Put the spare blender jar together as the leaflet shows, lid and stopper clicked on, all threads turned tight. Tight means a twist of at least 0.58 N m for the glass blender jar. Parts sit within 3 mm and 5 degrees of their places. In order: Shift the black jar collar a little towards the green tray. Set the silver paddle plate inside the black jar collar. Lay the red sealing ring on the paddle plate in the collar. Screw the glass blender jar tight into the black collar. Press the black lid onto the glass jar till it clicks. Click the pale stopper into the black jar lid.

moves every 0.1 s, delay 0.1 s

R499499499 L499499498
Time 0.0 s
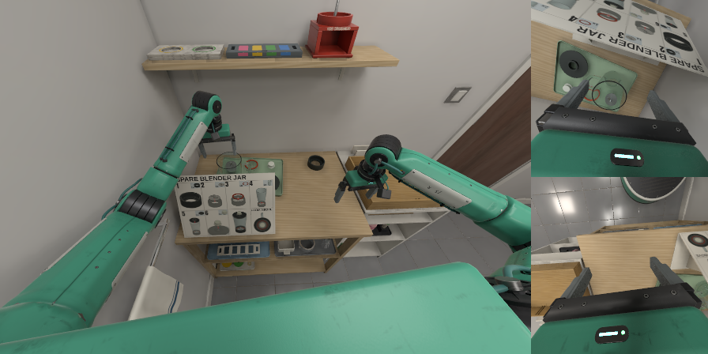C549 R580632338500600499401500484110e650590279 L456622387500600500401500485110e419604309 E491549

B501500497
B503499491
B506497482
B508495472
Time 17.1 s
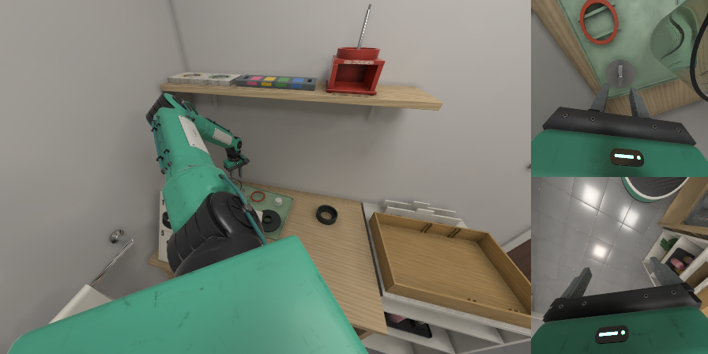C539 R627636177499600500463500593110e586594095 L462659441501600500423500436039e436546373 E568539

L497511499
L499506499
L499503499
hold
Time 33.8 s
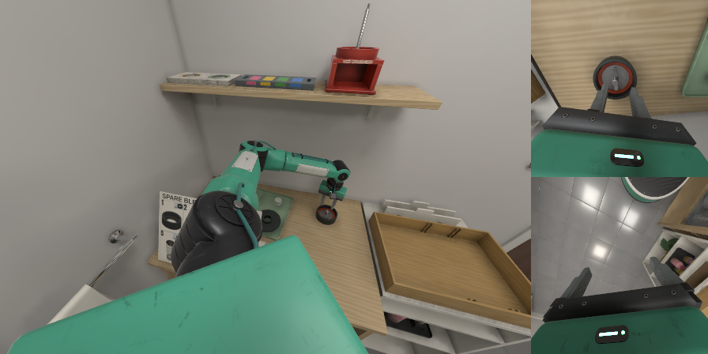C539 R627636177499600500463500593110e585594095 L577663397500600501415500552039e489585383 E568539

L445465503500498500500e449469504
L438473503499497500500
L435478504499497500500
L433482503499497501500
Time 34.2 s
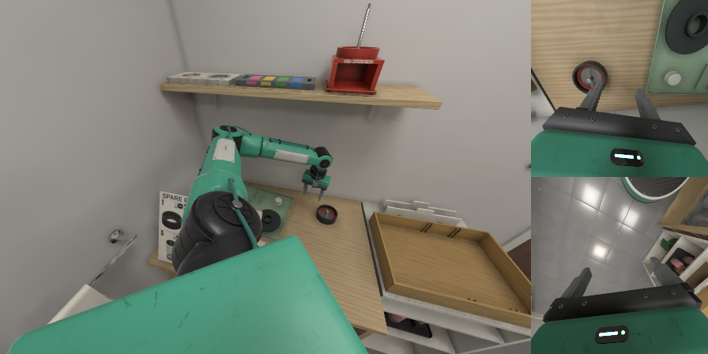C539 R627635177499600500463500593110e586594095 L555649398501600501413500550062e468572385 E568539

L433484503
L433484503500498500500
L433484503500498500500
L433484503499498500500
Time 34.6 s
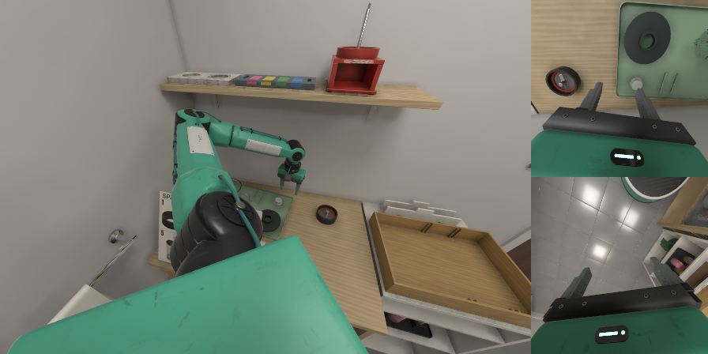C539 R627635177499600500463500593110e586594095 L527643400501600501412500547062e445557379 E568539

L434483503499498500500e457465471
L434483503500497501500e461468469
L434484504e462471466
L434485503499498500500
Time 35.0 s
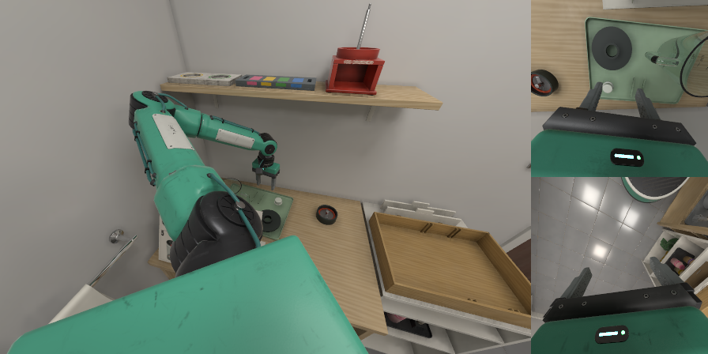C539 R627636177499600500463500593110e586594095 L500636402500600501410500544062e426541367 E568539

L437485503499497500500
L441487503
L448490503500498500500
L456493502500498500500
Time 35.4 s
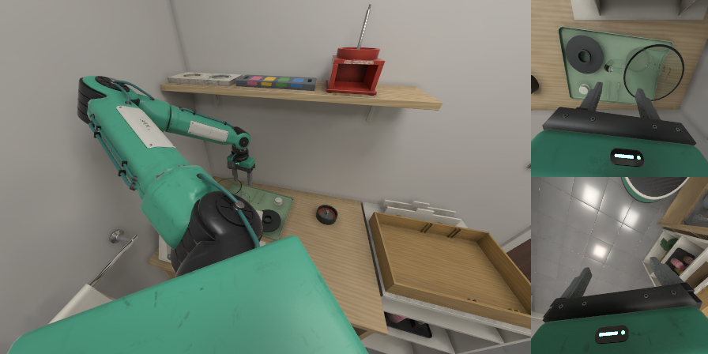C539 R627636177499600500463500593110e586594095 L474631404500600500409500542062e414531352 E568539

L464497501
L473500501e491499488
L481503501e494502493
L488504500
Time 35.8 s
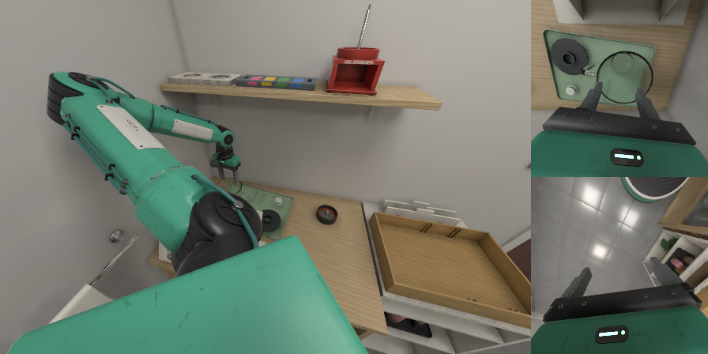C539 R628636177499600500463500593110e587594095 L461630405500600500408500540062e408528344 E568539

L493504499
L497503499
hold
hold
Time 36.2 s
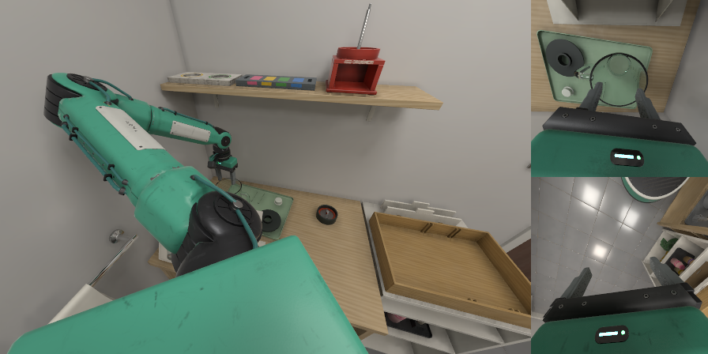C539 R628636177499600500463500593110e587594095 L458632405500600500408500540062e407528343 E568539

hold
L499499499
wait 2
L499508500
L500518500
L500528501
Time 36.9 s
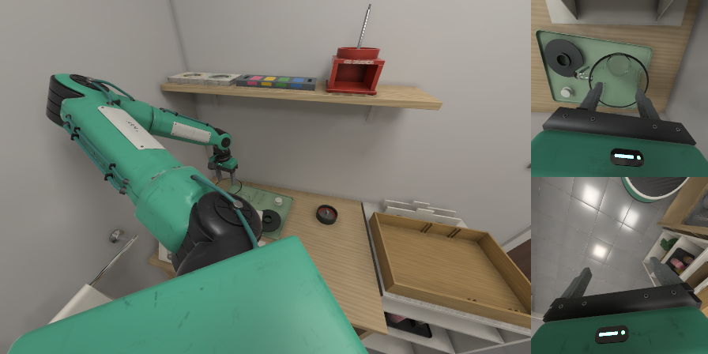C539 R627636177499600500463500593110e587594096 L458635405500600500408500540062e408529344 E568539

L500535501
L500538500
L499536500
L499531499
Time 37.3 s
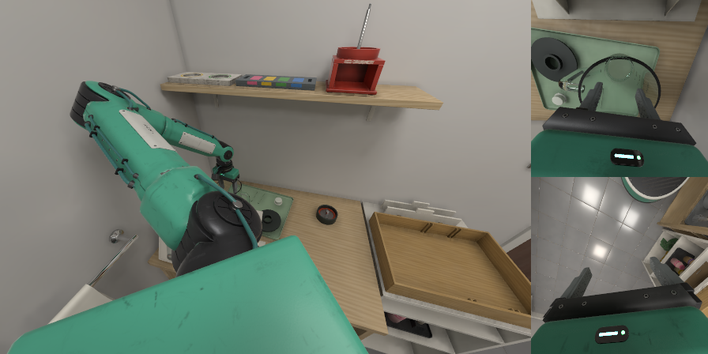C539 R627636177499600500463500593110e587594095 L459649405500600500408500540062e411533350 E568539

L499525499e506513511
L499517499
L499511499
L499507499
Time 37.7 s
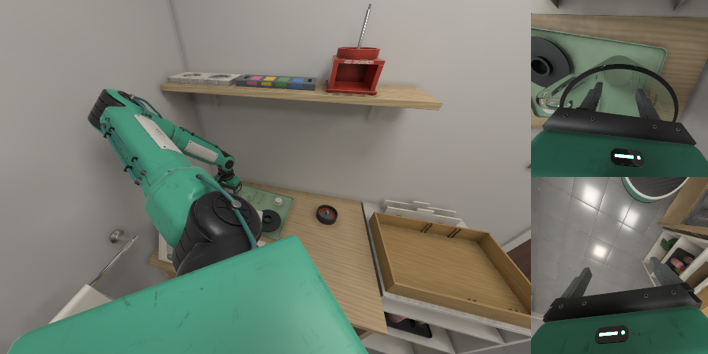C539 R627636177499600500463500593110e586594095 L458659405500600500408500540062e414538355 E568539

L500503499500500500530
L500501499
hold
L499500499
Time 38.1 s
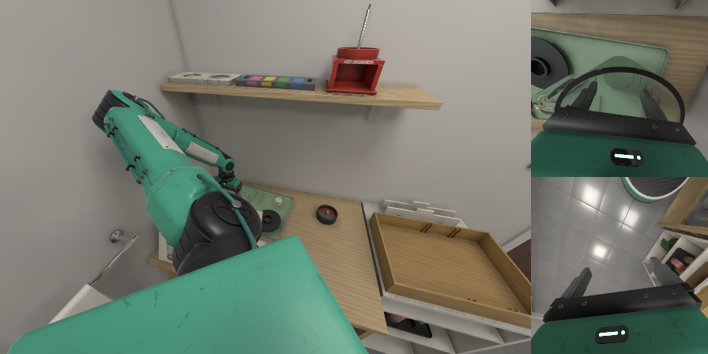C539 R627636177499600500463500593110e586594095 L459661405500600500408500540083e415539357 E568539

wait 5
L499491499
L500480499
L504466499
L510459498
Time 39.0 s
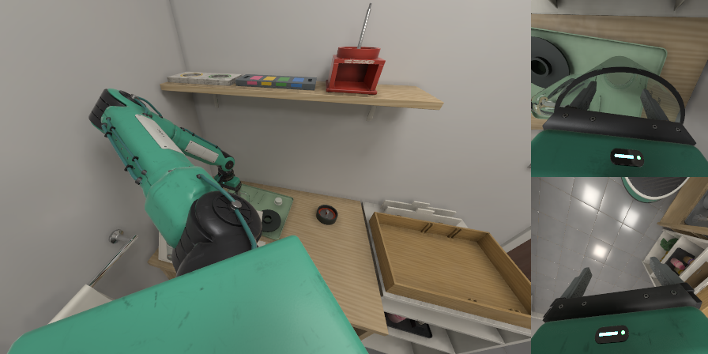C539 R627635177499600500463500593110e587594095 L459658405500600500408500540084e414538355 E568539

L522460497501498500500
L534468497501493500500
L548478497500481500500e510504512
L557486496500470499500
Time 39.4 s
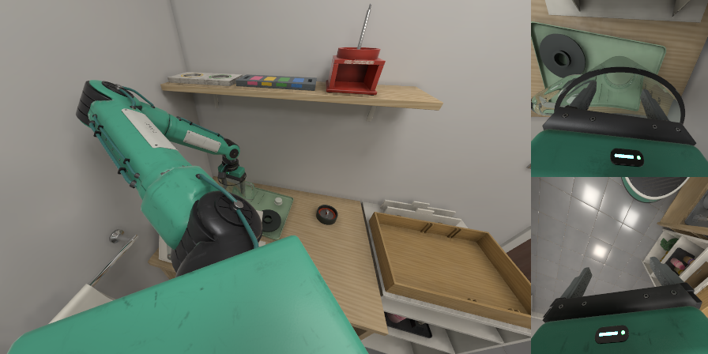C539 R628636177499600500463500593110e587594095 L467644405499600501407499536083e414533353 E568539

L563492495500467499500
L564497494501470499500
L565499494501472499500
L566500494501473499500
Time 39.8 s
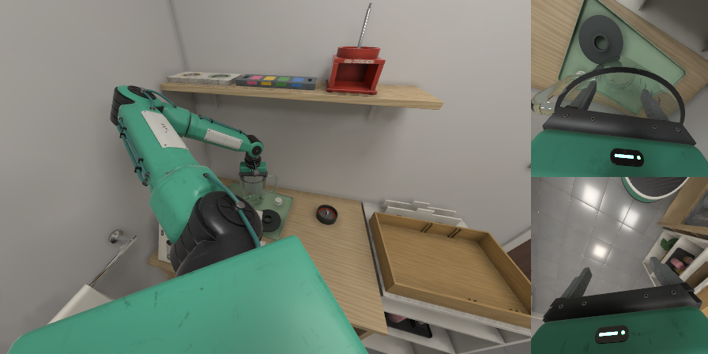C539 R627635177499600500463500593110e586594095 L492641403499600500400499493083e423539363 E568539

L566500495500473499500
L565500495500474499500
L565500494501474499500
L565500494501474499500
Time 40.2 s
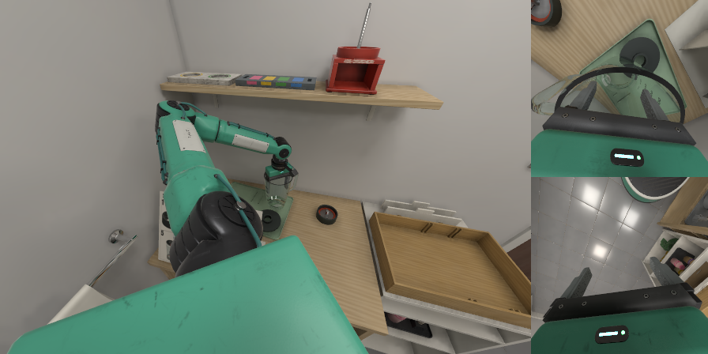C539 R627635177499600500463500593110e586594095 L520642402499600500411499455083e438551375 E568539

L565500494501473499500
L565500495501473499500e552532515
L562500494501471499500e553527511
L558500495501470499500
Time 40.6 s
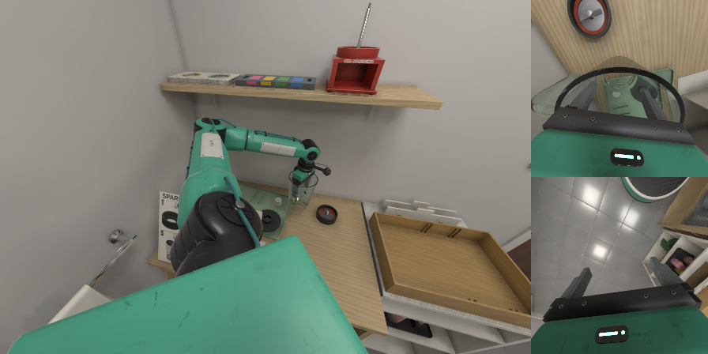C539 R627635177499600500463500593110e586594095 L547644400498600500435499424083e459566383 E568539

L547502495501473499500
L538502496501479499500
L530503497501489499500
L525504497
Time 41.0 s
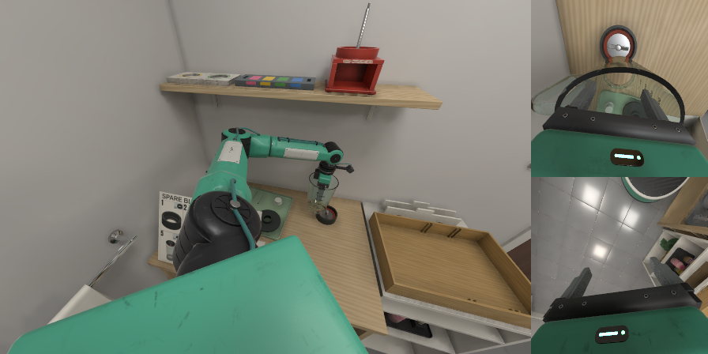C539 R627636177499600500463500593110e585594094 L568646399499600499469499405083e477575385 E568539

L518505497
L512505498
L505503499
L501501499
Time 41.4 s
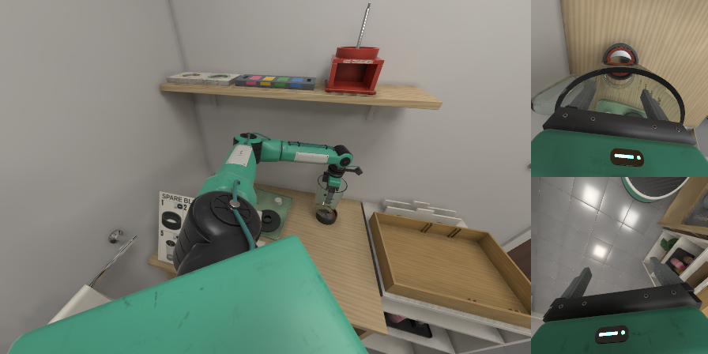C539 R627636177499600500463500593110e585594094 L577649398499600500472499404084e485579385 E568539

L499499499
hold
hold
hold
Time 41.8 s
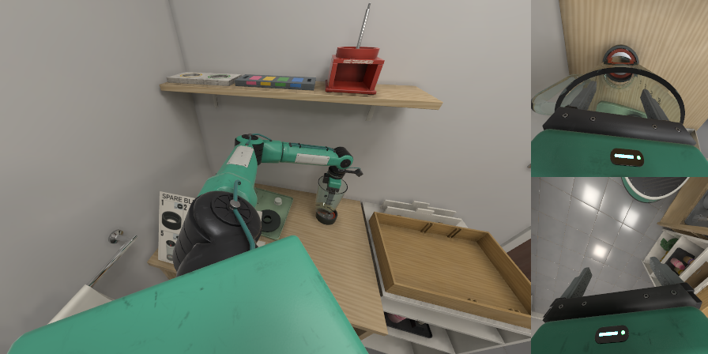C539 R627636177499600500463500593110e585594094 L577650398499600500472499404084e486580385 E568539

hold
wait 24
L507497497
L513499495
L513503494
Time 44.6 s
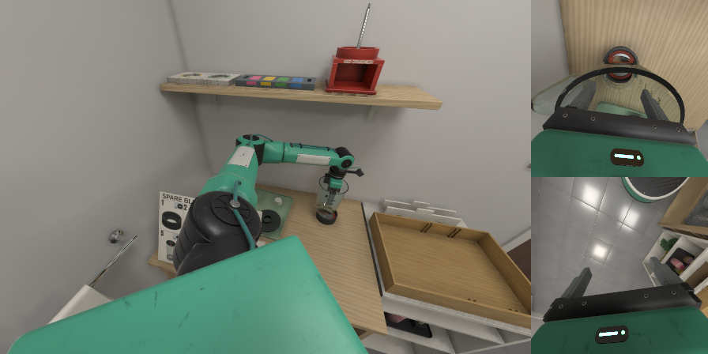C539 R627636177499600500463500593110e586594094 L580651398499600500472499404084e487580384 E568539

L507506496
L501506498
L499503499
L499502499
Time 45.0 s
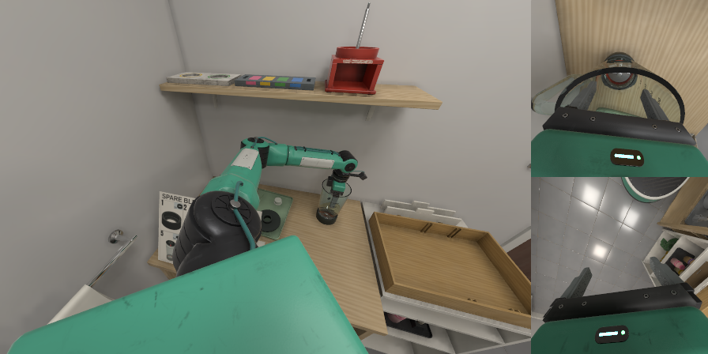C539 R627636177499600500463500593110e585594095 L582654397499600500472499404084e491582384 E568539

L499503499
L500504499
L500505499
hold
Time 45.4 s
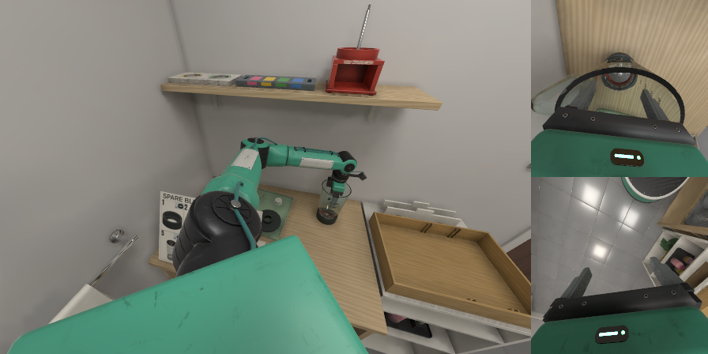C539 R627636177499600500463500593110e586594095 L583654397500600500472500404084e492583384 E568539

hold
hold
hold
hold
hold
hold
hold
L500506499
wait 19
L500507499500511500500e503499500
L500508499500525500500
